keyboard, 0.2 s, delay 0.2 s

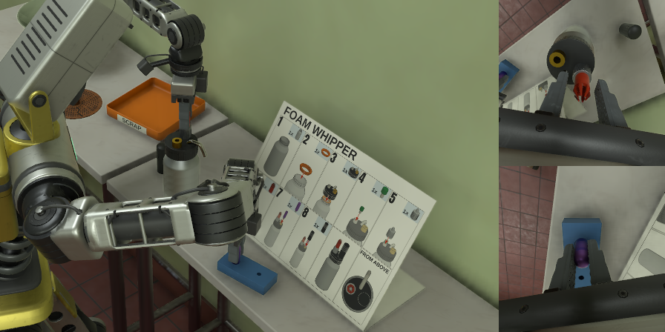R 33 1214 1246, 0 100 0, 37 0 93, 17. L -85 1030 1465, 0 100 0, 6 0 100, 36. Base. Camera 1262, 3 62 78, 100 -5 0

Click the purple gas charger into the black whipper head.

R> r8 x7 L> r14
